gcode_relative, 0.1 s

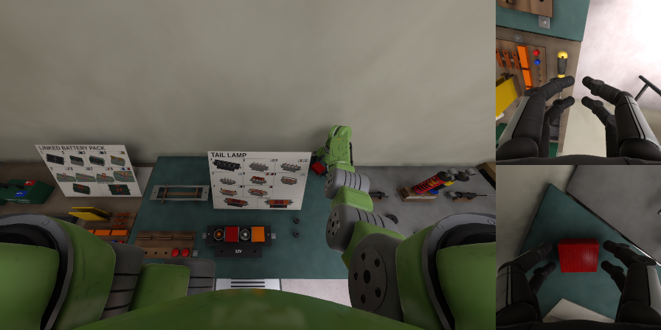R 602 -388 26, 0 0 -100, -82 -58 0, 76, tips 19 -47 146, 18 46 147, -18 46 146, -18 -47 146. L 92 587 124, 0 15 -99, -99 -14 -2, 10, tips 18 13 146, 18 -13 146, -18 -13 146, -18 13 146. Base. Head 0 57. Camera 104 0 814, 54 0 -84, 0 -100 0

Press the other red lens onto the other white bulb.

T1 G91 G1 X0.0 Y0.0 Z0.0 A0.0 B0.0 C0.0 S76.6
T2 G91 G1 X0.0 Y0.0 Z0.0 A0.0 B0.0 C0.0 S10.4
